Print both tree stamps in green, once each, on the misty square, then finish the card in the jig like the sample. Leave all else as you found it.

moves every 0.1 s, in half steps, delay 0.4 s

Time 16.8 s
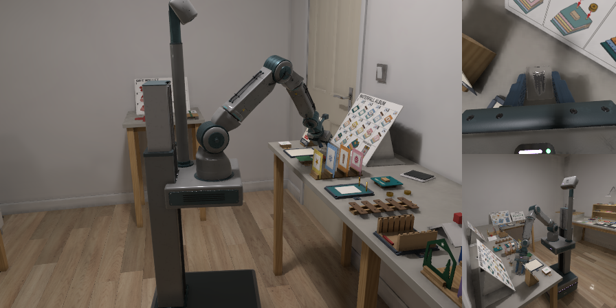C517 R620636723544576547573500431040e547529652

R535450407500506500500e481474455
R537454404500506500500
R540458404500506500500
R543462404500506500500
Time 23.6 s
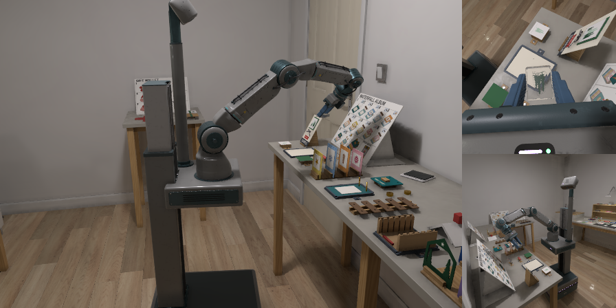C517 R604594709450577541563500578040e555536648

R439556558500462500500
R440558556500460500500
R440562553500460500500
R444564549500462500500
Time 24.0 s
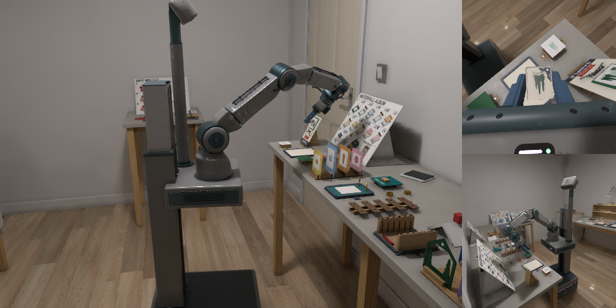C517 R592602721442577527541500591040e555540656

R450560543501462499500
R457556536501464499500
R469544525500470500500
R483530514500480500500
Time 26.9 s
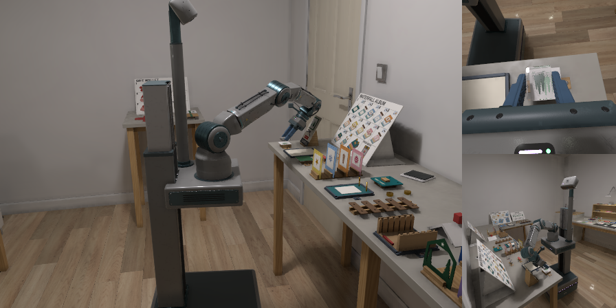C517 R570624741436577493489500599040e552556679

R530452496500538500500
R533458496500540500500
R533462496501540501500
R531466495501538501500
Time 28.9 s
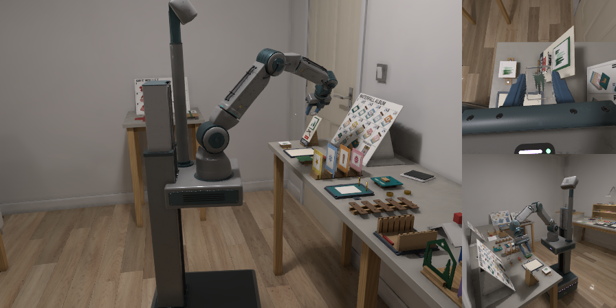C517 R602595734484576563597500525040e541523650

R526536486499538499500
R526542483499540499500
R524548485500540500500
R523556483500538500500
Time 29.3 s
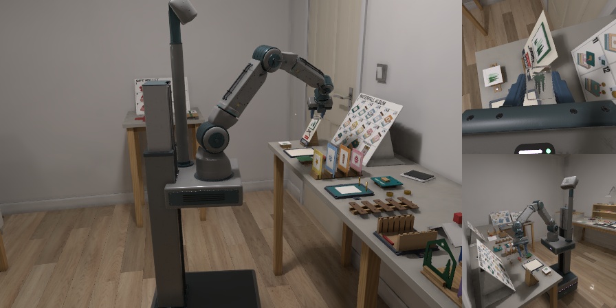C517 R608600730503576565600500495040e538520649

R521566485500538500500
R518574487500538500500
R517584492500538500500
R514590492500534500500
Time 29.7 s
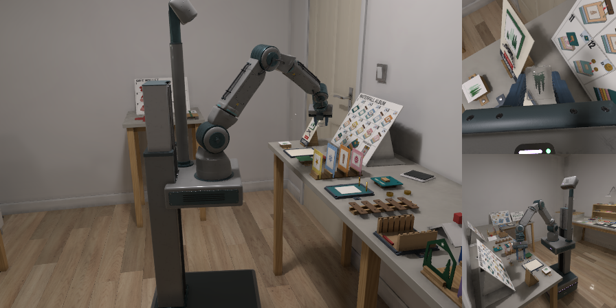C517 R615610727524576560593500463040e537520651

R510576493500524500500
R504554496499514499500
R501530501
R500514503
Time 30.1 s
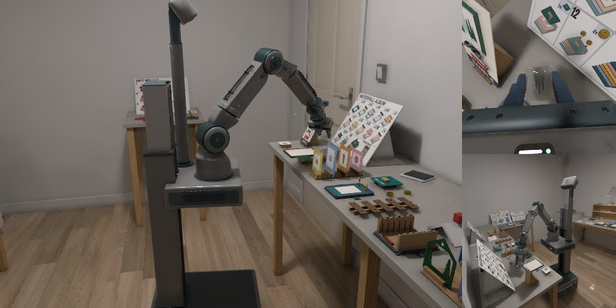C517 R619628724540576551579500438040e543526653

R500504500
R499500499500500500517
R500500500
hold
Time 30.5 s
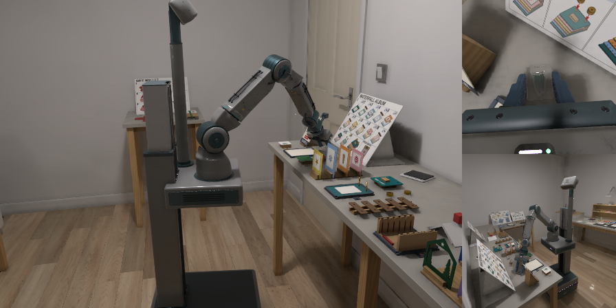C517 R620638724545576547573500431040e549531652

hold
hold
hold
R500484500
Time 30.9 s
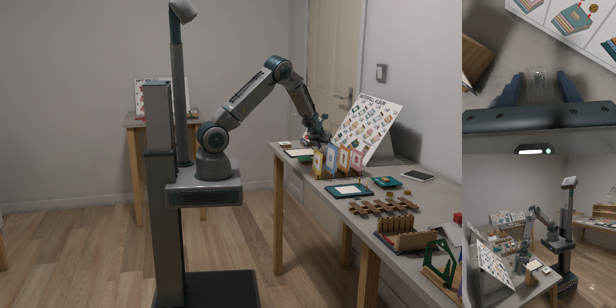C517 R620638724545576547573500431057e549531652

R500468497501502501500
R496462490501512499500
R495470477503524497512
R495474466503532497500
R498476455504536496500e473474490
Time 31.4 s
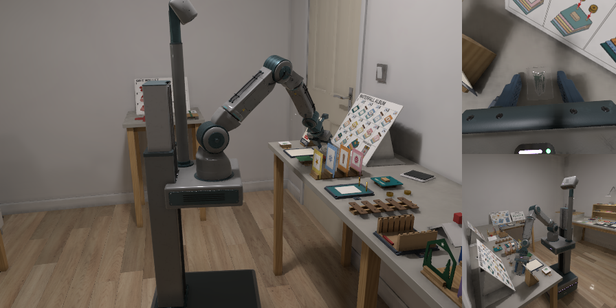C517 R620637724544577547573500431057e548530652

R496478450503536494500e475476488
R502480442501536496500
R506482438501534496500
R506486435501534496500
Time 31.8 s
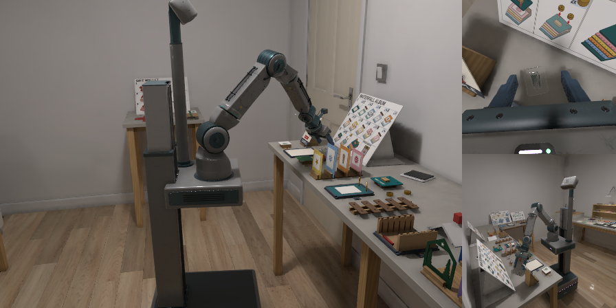C517 R619630718554575539558500419069e540523651

R510488431501536496500
R515488427501536496500
R519492422500536494500
R520498418499536496500
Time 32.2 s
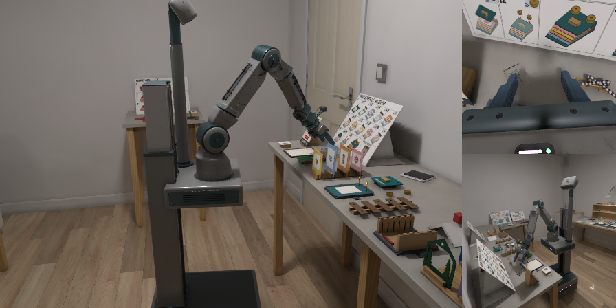C517 R619626707564572526538500407069e537520650

R523504418499534496500
R526508415500534494500
R530518411500536494500
R530526417499534496500
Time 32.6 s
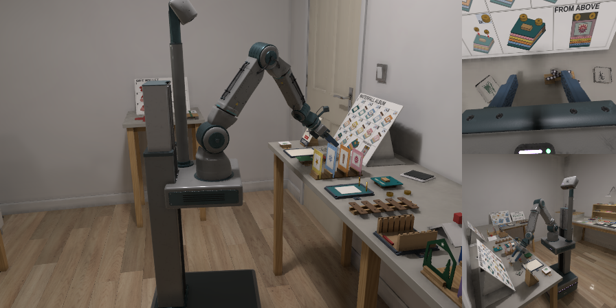C517 R623623692571569509512501401069e534517648

R525530434499526496500
R516528456500516497500
R507518479499508499500
R503506492
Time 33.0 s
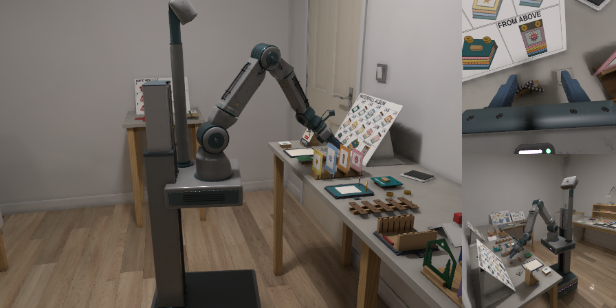C517 R628625673574567489485501401069e537519646

hold
hold
R500518494501500501487
R500536492501498501500
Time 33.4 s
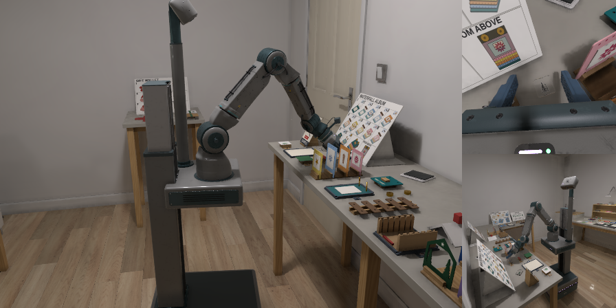C517 R632631662573565479472500404069e542523646

R501538493
R500526497
R499514501
R500504500
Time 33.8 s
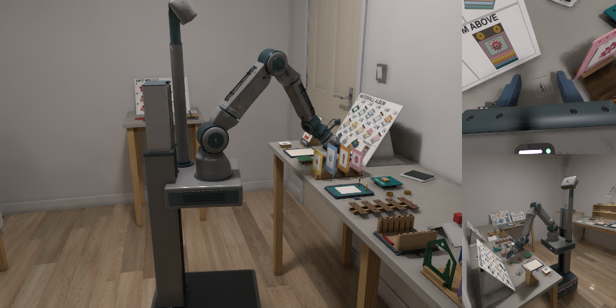C517 R632634662572566479472500404056e543524646

hold
R500498500500500500470
R500500500
hold
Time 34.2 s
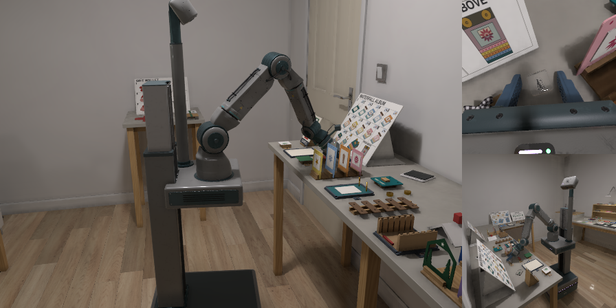C517 R632639661572566479472500404056e547527646

hold
hold
hold
R500484503500500500490
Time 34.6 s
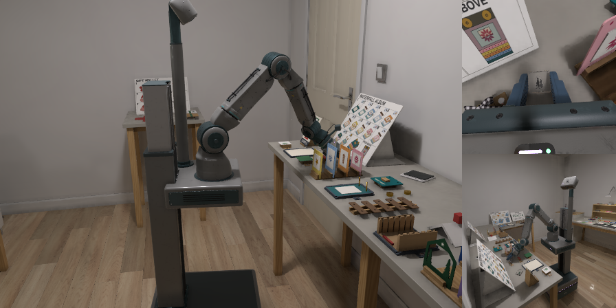C517 R632638661572566479472500404033e547527646

R504464507
R513438513
R521420513
R533410499500502500500
R543414481
R554428458
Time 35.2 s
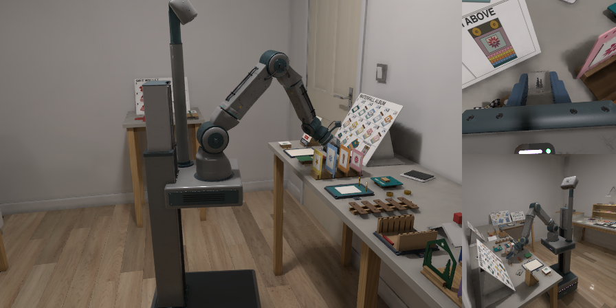C517 R633633662572566480472500404033e545525646

R563444444
R568464433
R571484427
R573502426500502500500
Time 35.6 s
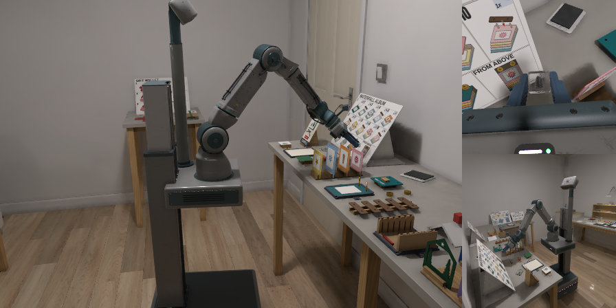C517 R643613659572566479472500404033e538518641

R574514427
R575526434
R574534438
R574544444
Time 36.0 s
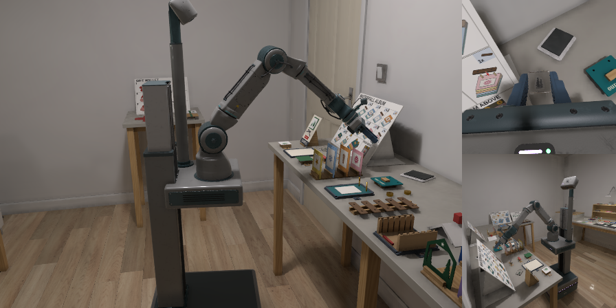C517 R656608646572566479471500404033e542520636

R574552450
R574558455499502499500
R568560464
R554554475
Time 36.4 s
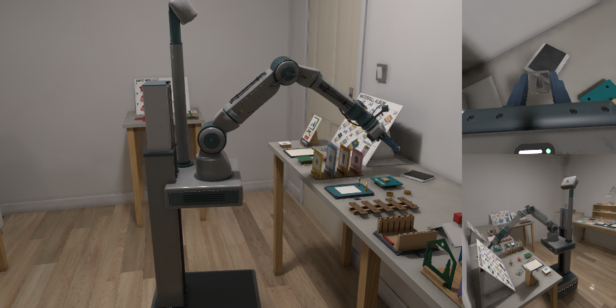C517 R674616630572566478471500404033e556534627

R537540483
R518522493
hold
hold
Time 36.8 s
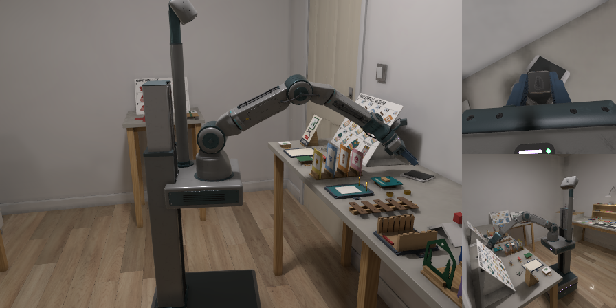C517 R688627622571566477469500405033e565548623

R500498503
R500500503
R499510501
R500518500
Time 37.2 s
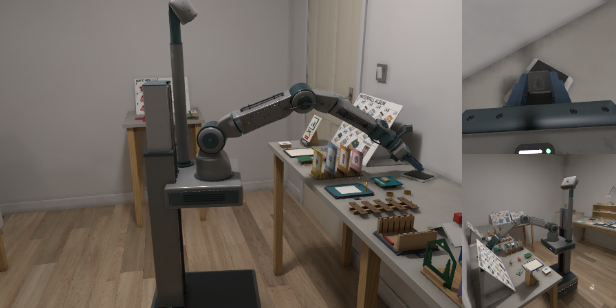C517 R691632620572566477470500405033e569556622

R500520500
R500514500
R500512500
R501512499
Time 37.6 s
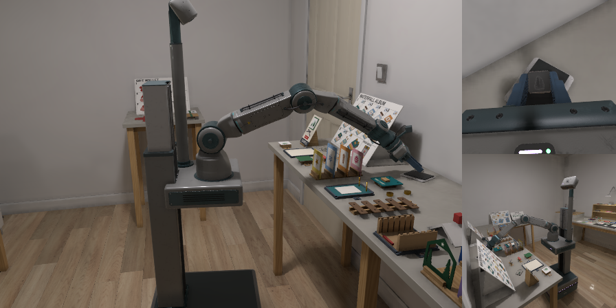C517 R691633620572566477470500405033e569556622

hold
hold
R499490499
R496468501
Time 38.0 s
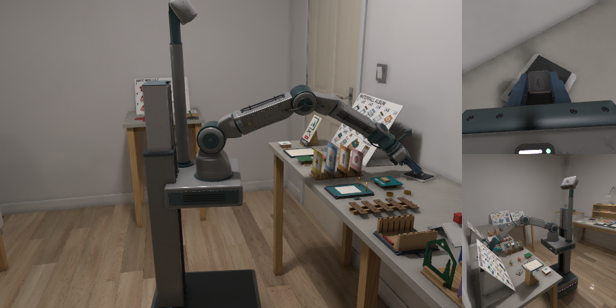C517 R691636621572565477470500405033e570558623

R479438507
R455424517
R436426535
R425440549
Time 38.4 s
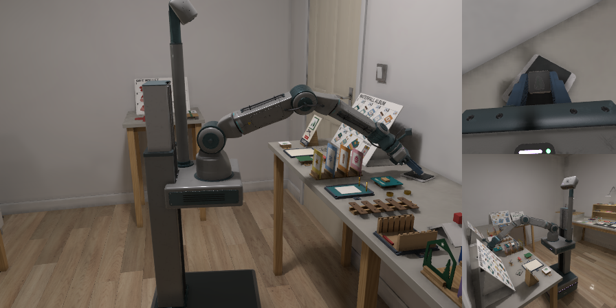C517 R691633621572566477470500405033e569556622

R419454560
R416464566
R416472569
R416478572
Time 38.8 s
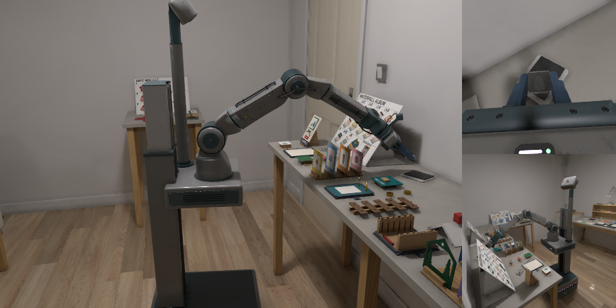C517 R681619626572565477470500405033e562543624

R417482573
R419486574
R419492577
R420494579
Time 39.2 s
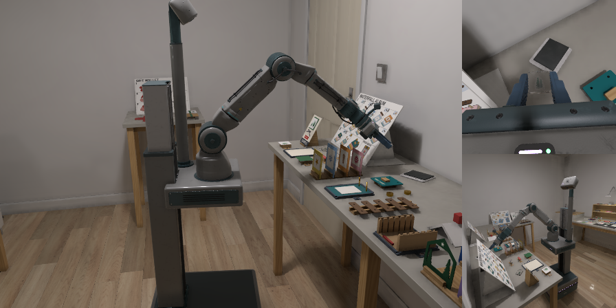C517 R663611640572565477470500405033e549527632

R420496579500496500500
R422500580500494500500
R422502580501492501500
R424504580501492501500
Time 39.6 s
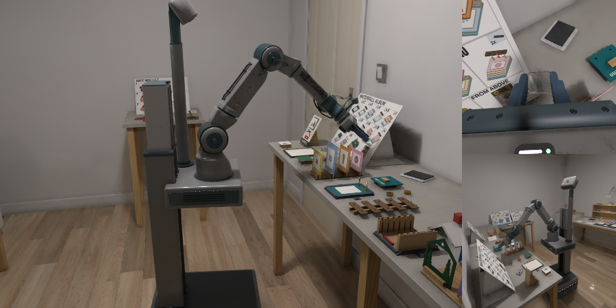C517 R645608657572565477470500405033e538518639

R424508580500492500500
R426510581500490500500
R426512581500490500500
R427512583500490500500
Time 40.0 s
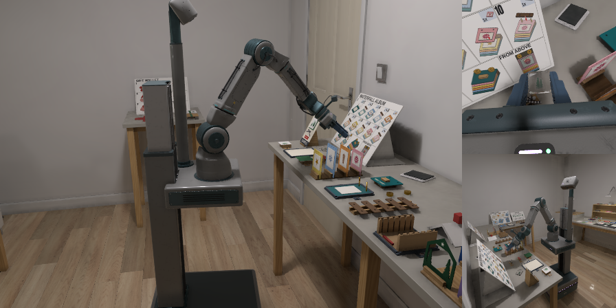C517 R626608676573566482475501403033e528513646

R429516584499488501500
R429518584499486501500
R429520584500486500500
R429522584500486500500
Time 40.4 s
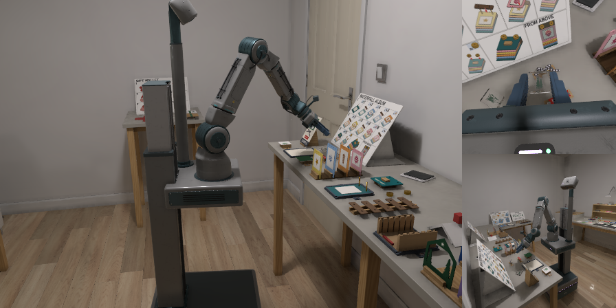C517 R609611694575565487483501402033e523512652

R431524584500486500500
R433526586500484500500
R434528587501482501500
R436530586501482501500
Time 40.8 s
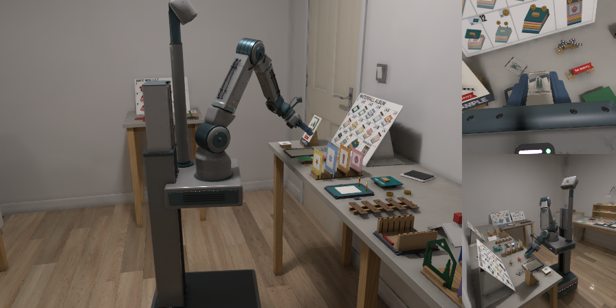C517 R593615713575566495493500400033e522514660

R439534586500482500500
R441536583500482500500
R453534569501482499500
R467526546501486499500
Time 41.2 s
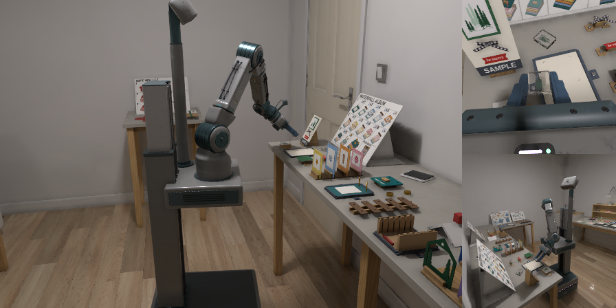C517 R579621732575566504506500400033e521518669

R483514523500492500500
R494504508
hold
hold
